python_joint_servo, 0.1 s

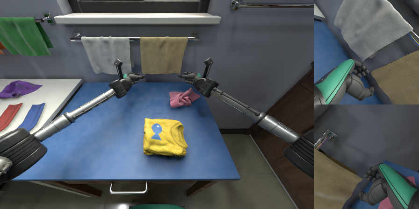R joints 66 38 -61 80 10 -32 150, 764 -153 871, 67 70 -25, 66 -71 -25, 41, tips 15 19 124, 21 75 125, 4 75 125, -12 76 121, -28 78 109. L joints 66 32 -62 79 5 -36 152, 763 98 868, 66 -71 -24, -67 -70 24, 41, tips 15 -19 124, 21 -75 126, 4 -75 126, -12 -76 122, -28 -78 109. Torso joints 174. Base. Head 0 33. Camera 182 0 1218, 70 0 -71, 0 -100 0
right.servo_j([1.147, 0.667, -1.063, 1.401, 0.175, -0.567, 2.611])
right.gripper.move(0.041)
right.move_thumb(0.015, 0.019, 0.124)
right.move_index(0.021, 0.075, 0.125)
right.move_middle(0.004, 0.075, 0.125)
right.move_ring(-0.012, 0.076, 0.121)
right.move_little(-0.028, 0.078, 0.109)
left.servo_j([1.148, 0.551, -1.074, 1.378, 0.083, -0.633, 2.656])
left.gripper.move(0.041)
left.move_thumb(0.015, -0.019, 0.124)
left.move_index(0.021, -0.075, 0.126)
left.move_middle(0.004, -0.075, 0.126)
left.move_ring(-0.012, -0.076, 0.122)
left.move_little(-0.028, -0.078, 0.109)
torso.move(0.174)
base.move(0.000, 0.000, 0.000)
head.move(-0.001, 0.577)

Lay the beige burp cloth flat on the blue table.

right.servo_j([1.173, 0.626, -1.070, 1.323, 0.195, -0.537, 2.584])
right.gripper.move(0.042)
right.move_thumb(0.015, 0.018, 0.124)
right.move_index(0.021, 0.076, 0.125)
left.servo_j([1.175, 0.503, -1.077, 1.280, 0.099, -0.588, 2.631])
left.move_ring(-0.012, -0.075, 0.122)
left.move_little(-0.028, -0.077, 0.109)
